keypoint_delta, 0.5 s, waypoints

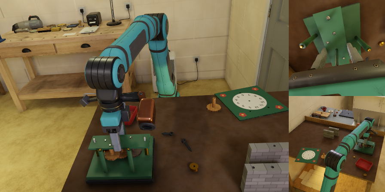R -123 459 526, 0 100 0, 6 0 100, 57. Base. Camera 1453, -5 51 86, 99 10 0

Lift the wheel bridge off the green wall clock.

R500446500500499510499500490 B500500500
